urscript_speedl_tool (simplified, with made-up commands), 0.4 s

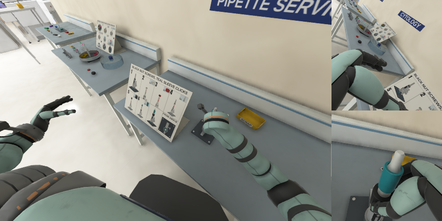R 214 467 324, -17 88 45, 94 0 35, 27, tips 13 17 104, 18 57 105, 4 58 105. L -361 294 278, 76 9 64, 64 -9 -76, 81, tips 13 10 103, 18 -89 104, 3 -89 105. Base. Camera 622, -2 77 63, 100 3 0

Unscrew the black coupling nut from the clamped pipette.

right: speedl(in_tool([0.001, 0.000, 0.000, 0.04, -0.01, -0.07]), a=5)
right: rq_move(216)
right: set_thumb([0.002, 0.017, -0.010])
right: set_index([-0.001, -0.010, -0.005])
right: set_middle([-0.002, -0.005, -0.002])
left: speedl(in_tool([0.000, 0.001, 0.000, 0.00, 0.00, 0.00]), a=5)
left: rq_move(0)
left: set_thumb([0.000, 0.000, 0.000])
left: set_index([0.000, 0.000, 0.000])
left: set_middle([0.000, 0.000, 0.000])
set_base([0.000, 0.000, 0.000])
